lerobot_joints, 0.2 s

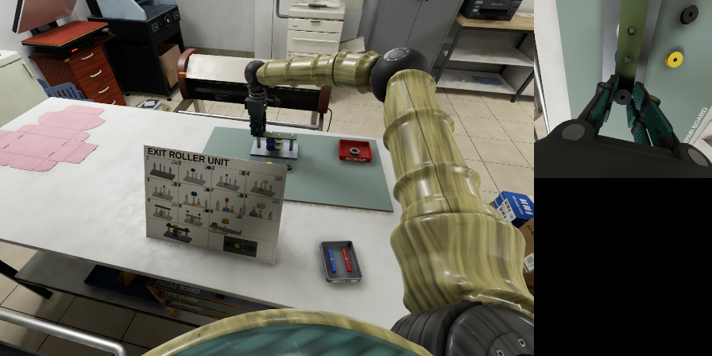R joints 100 37 60 66 108 72 156, 934 -358 115, 0 0 -100, -75 67 0, 25. Torso joints 816. Base. Head -24 46. Camera 124 -34 726, 64 -29 -72, -41 -91 0
{"j1.pos": 100.4, "j2.pos": 37.3, "j3.pos": 59.7, "j4.pos": 66.2, "j5.pos": 108.0, "j6.pos": 71.9, "j7.pos": 155.6, "grip.pos": 22, "t1.pos": 816.2, "forward.pos": 0.0, "left.pos": 0.0, "turn_left.pos": 0.0, "pan.pos": -24.2, "tilt.pos": 45.8}

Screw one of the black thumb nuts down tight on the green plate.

{"j1.pos": 100.4, "j2.pos": 37.4, "j3.pos": 59.7, "j4.pos": 66.4, "j5.pos": 107.9, "j6.pos": 71.8, "j7.pos": 155.6, "grip.pos": 30, "t1.pos": 816.1, "forward.pos": 0.0, "left.pos": 0.0, "turn_left.pos": 0.0, "pan.pos": -24.1, "tilt.pos": 45.7}
